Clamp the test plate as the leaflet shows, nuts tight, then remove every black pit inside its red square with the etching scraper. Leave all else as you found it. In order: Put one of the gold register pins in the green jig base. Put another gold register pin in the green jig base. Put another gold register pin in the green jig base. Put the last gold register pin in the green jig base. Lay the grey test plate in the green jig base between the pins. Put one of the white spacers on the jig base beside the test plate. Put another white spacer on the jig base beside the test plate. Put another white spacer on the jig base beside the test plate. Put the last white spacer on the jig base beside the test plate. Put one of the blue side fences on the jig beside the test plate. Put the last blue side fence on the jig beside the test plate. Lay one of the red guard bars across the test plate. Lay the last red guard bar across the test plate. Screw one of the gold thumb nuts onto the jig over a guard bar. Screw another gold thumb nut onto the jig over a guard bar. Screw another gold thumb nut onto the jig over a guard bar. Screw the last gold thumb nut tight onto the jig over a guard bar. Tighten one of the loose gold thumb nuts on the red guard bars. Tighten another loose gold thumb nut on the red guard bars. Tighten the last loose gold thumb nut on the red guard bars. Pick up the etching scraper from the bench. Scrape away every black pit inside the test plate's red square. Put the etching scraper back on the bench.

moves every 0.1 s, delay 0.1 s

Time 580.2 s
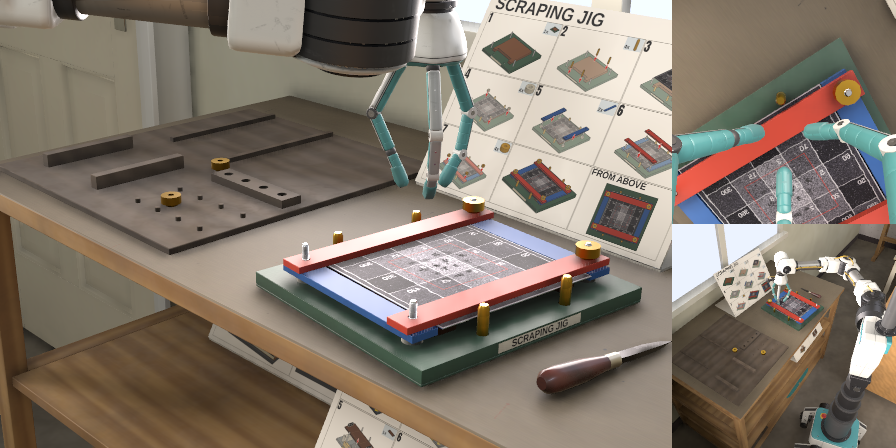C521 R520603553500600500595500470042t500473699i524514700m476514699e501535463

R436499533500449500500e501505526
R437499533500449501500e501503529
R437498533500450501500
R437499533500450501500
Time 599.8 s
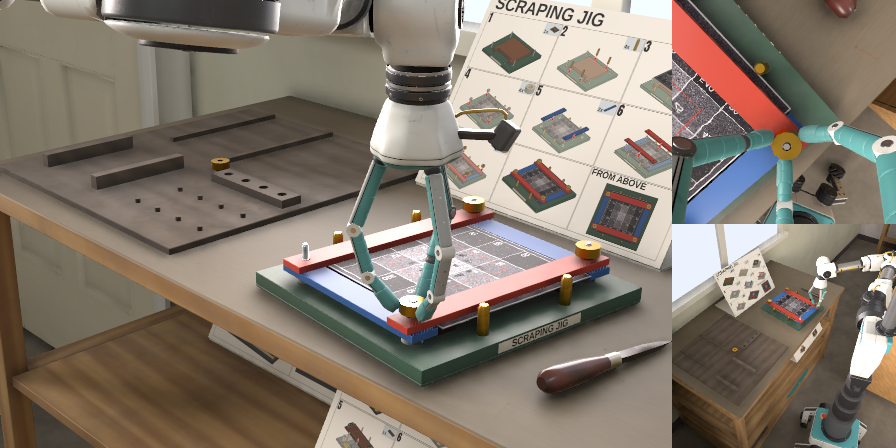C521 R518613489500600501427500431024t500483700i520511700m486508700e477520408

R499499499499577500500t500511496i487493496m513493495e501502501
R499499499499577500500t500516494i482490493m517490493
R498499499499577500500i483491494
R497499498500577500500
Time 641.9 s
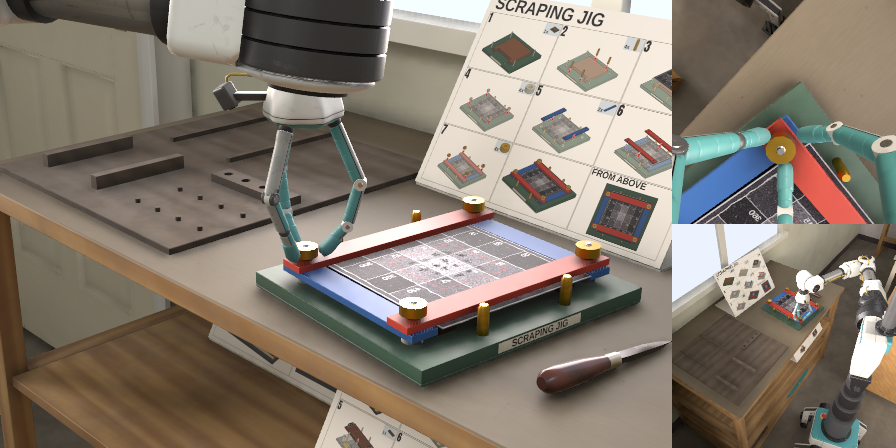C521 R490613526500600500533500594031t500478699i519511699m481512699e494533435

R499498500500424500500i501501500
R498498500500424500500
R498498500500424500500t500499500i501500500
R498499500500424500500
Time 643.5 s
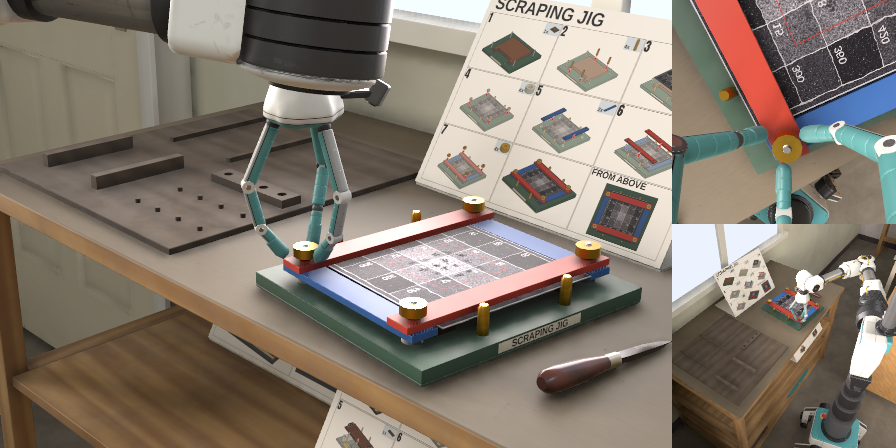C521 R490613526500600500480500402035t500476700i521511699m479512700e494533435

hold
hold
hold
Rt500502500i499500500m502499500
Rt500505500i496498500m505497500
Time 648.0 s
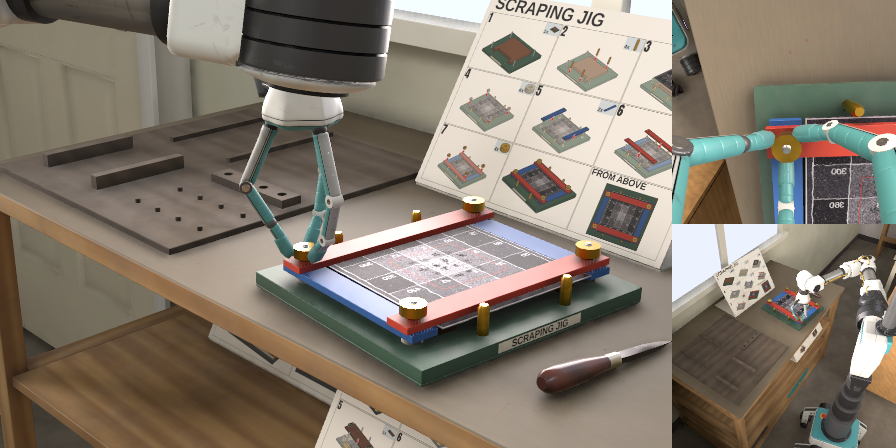C521 R490614525500600500600500496020t500485698i516504698m486511699e494533435

R500498500500522500500t500513496i479501494m517480491
R499498499500518499500i480504494m516478491
R499498499500517499500
R499498499500517500500i479506494m514475491
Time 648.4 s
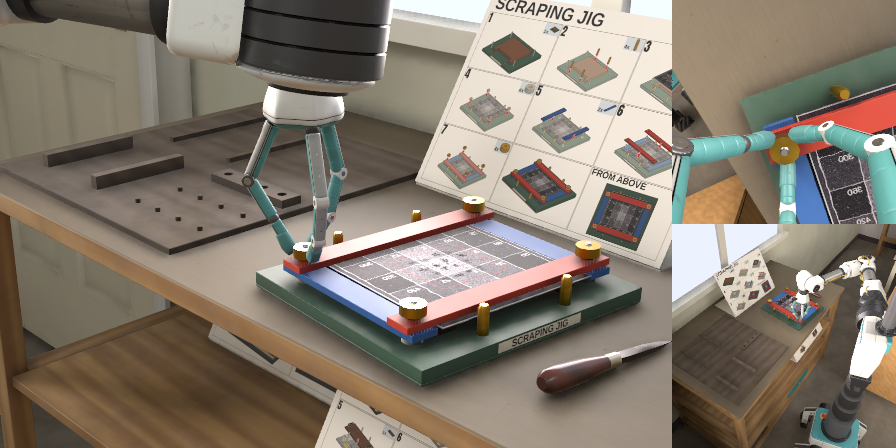C521 R490614526500600500596500474020t500485698i515503698m487513699e494533435

R499499499500498500500i478507494m513474491
Ri478508494m513473491
hold
hold
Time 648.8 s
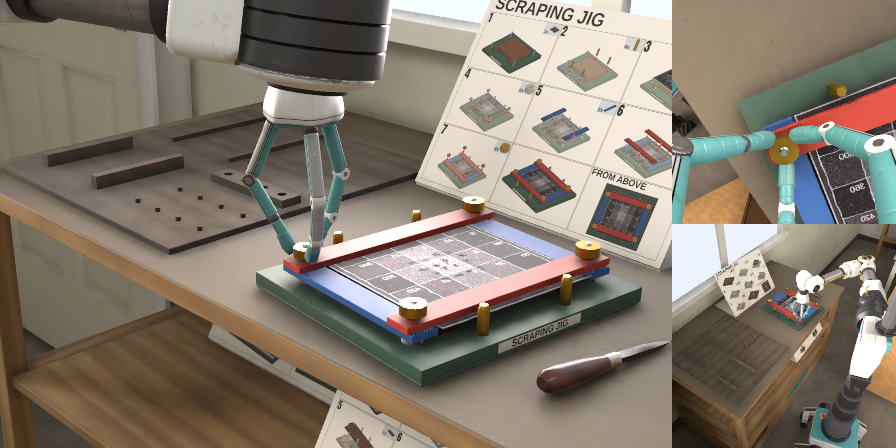C521 R491614526500600500597500475020t500485698i515504698m485511699e494533434

hold
Rt500510496i488499496m514486493
R498499499500501500500t500504499i495501499m504494498
Rt500499500i500501500m499500500
R499499499500497500500t500499500i500501500m498500500
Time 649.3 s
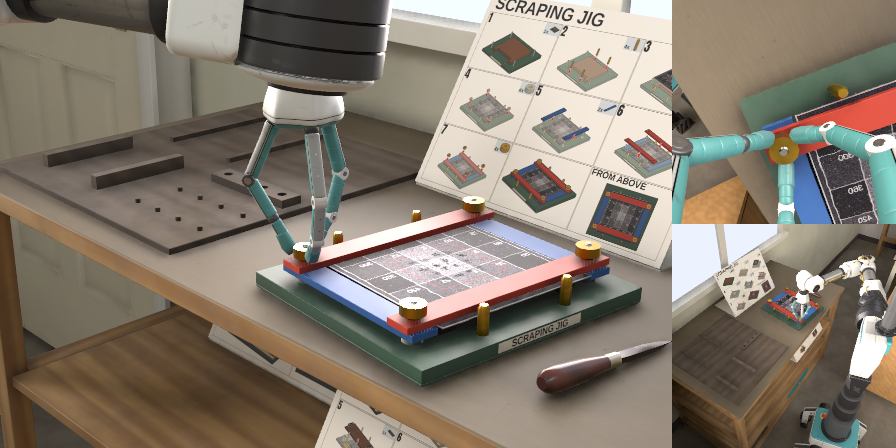C521 R491614526500600500597500475021t500484698i516504698m485512699e494533434

R499499499500481500500t500498500i501502500m498500500
R499498499500462500500t500498500i501502500m498501500
R499498499500447500500t500497500i502503500m497502500
R499498499500443500500m498501500
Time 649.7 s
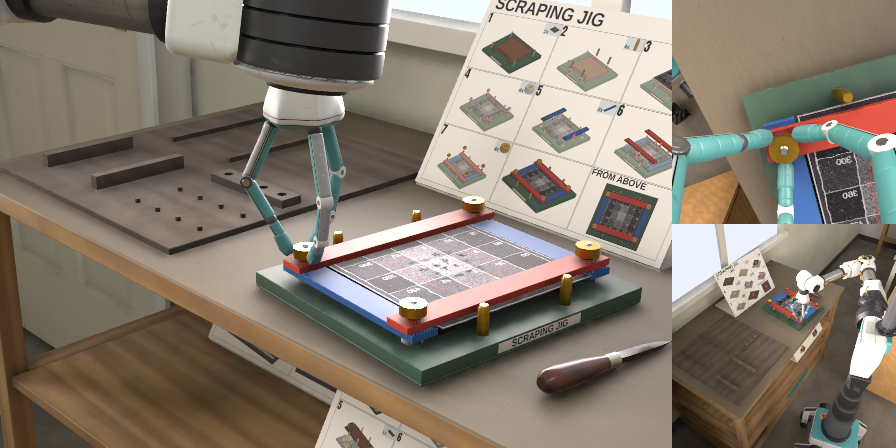C521 R491614525500600500600500499027t500481698i518506698m482512699e494532434

R498498499500457500500i501501500
Ri501502500m499500500
Rt500498501i502503501m499499500
R499499500t500497501i502503501
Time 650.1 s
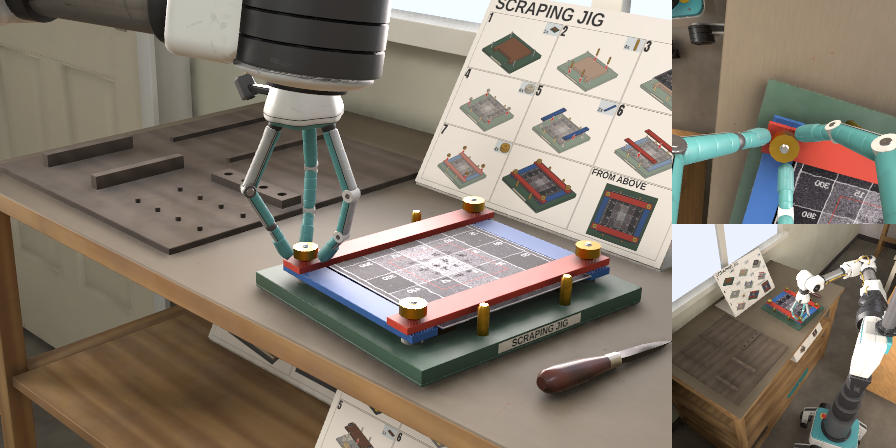C521 R491613525500600500591500542031t500479698i519508698m480513699e494532434

R499499500i501503501m499499500
hold
Rt500504501i495498500m504497500
Rt500510501i491495500m509495500
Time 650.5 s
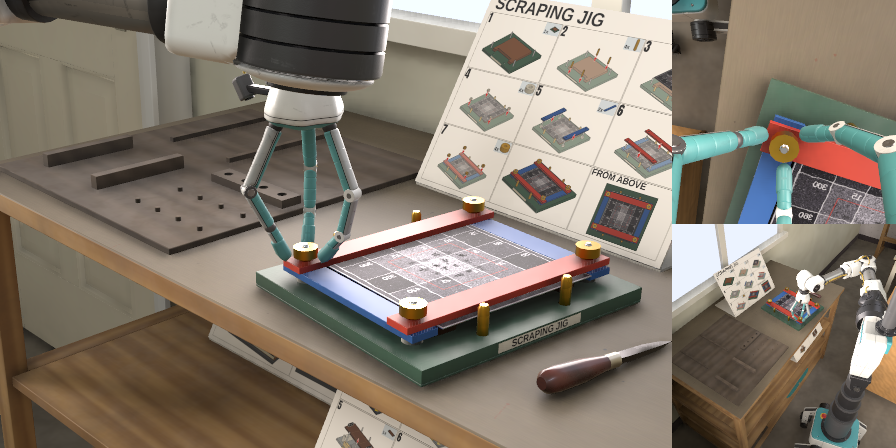C521 R491613525500600500590500543033t500477699i520511700m480511699e494532434

Rt500504499i493496498m507496498
Rt500501500i499500500m499500500
Rt500509497i490494496m510494496
Rt500517495i480488493m520489493
Rt500523491i472483487m529484487
Rm527483488
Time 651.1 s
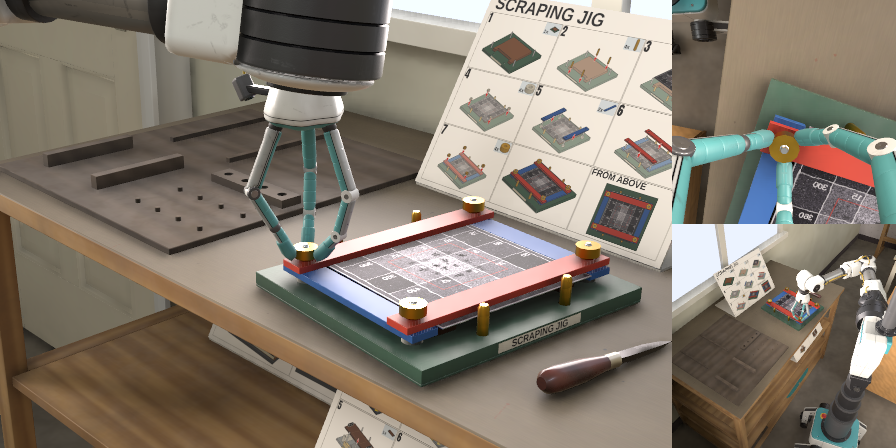C521 R491614525500600500590500543020t500484698i514509699m486510699e494532434

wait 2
R499498500500504500500
R499498501500511500500
R499498501500517500500
R499498501500521500500
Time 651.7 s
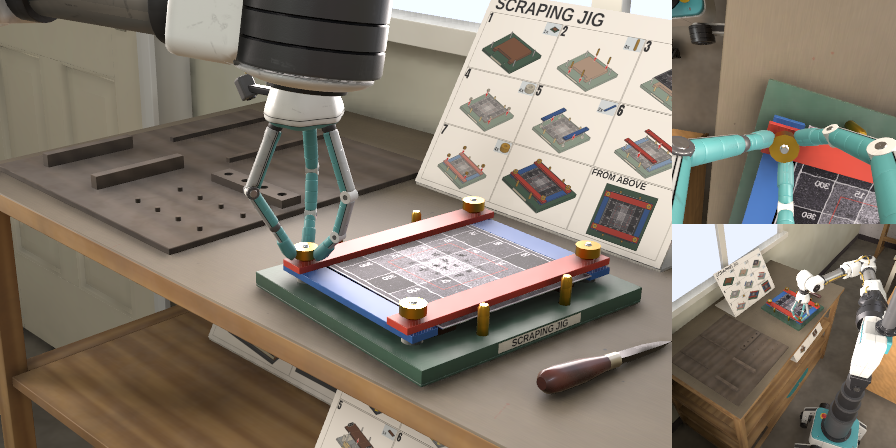C521 R491614525500600500594500535020t500484699i515508699m487510699e494532434

R499498501500523500500t500522492i472485487m524481488
R498498502500524500500i470487488m522480489
R498498502500524499500
R498498502500524499500i468490487m521480489
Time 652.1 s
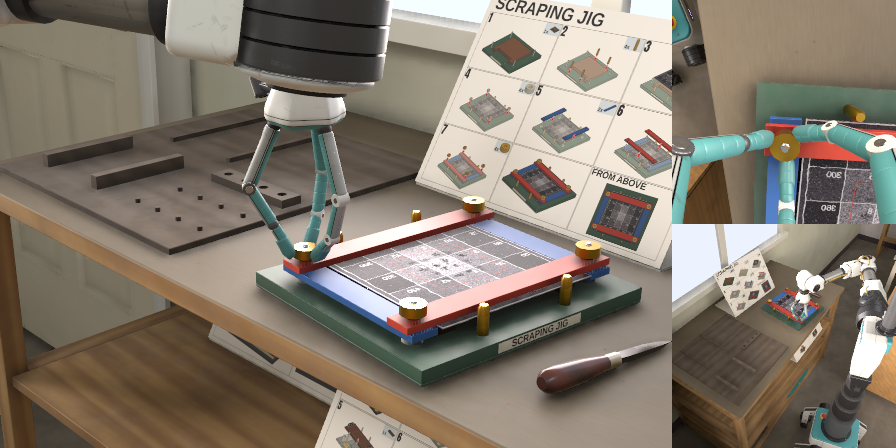C521 R491614525500600499599500510020t500484699i518505699m488510699e494533434

R499498503501520499500
R499498503501513500500i466493487m520480489
hold
R500498500500503500500i469495488m523477488
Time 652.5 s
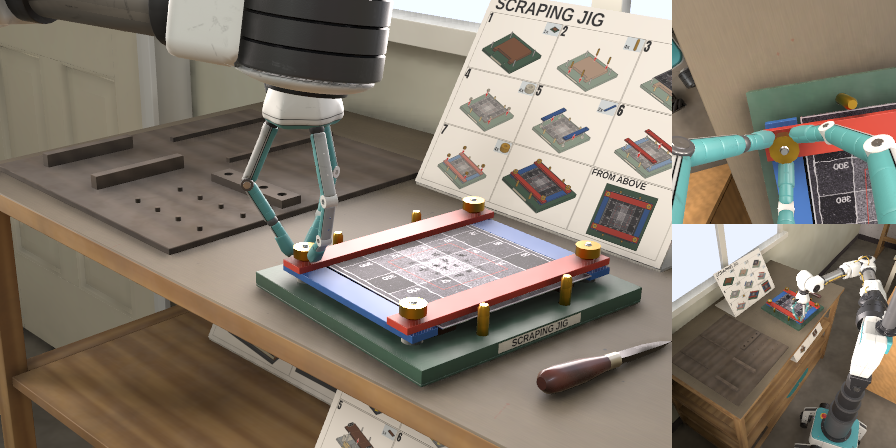C521 R490614525500600500600500494019t500484698i515503699m486511699e494533434

hold
Rt500520493i469497488m523476488
R499499500500501500500
R499499500500506500500i468498488
R499499499500512500500i468499488m523475487
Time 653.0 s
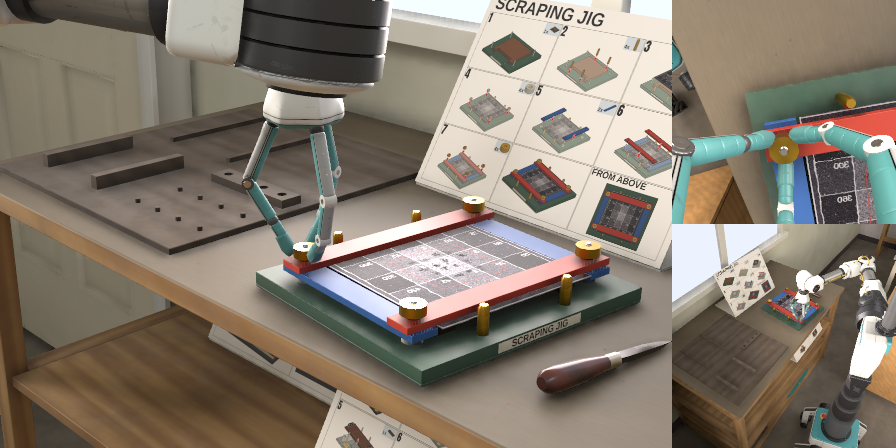C521 R491614526500600500600500492019t500484698i515504699m485510699e494533435

R499498499500517500500
R499498499500519500500i468500488m522474487
R499498499500519499500i467502488m521473487
R499499499500518499500
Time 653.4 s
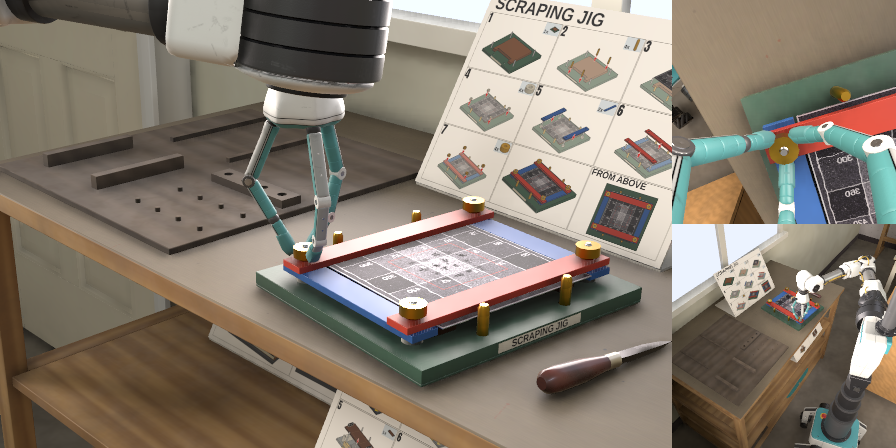C521 R491614526500600500597500476019t500485698i515503698m486512699e494533435

R499499499500514500500i467503488m520470487
R499499499500508500500
Ri467504488m519469486
hold
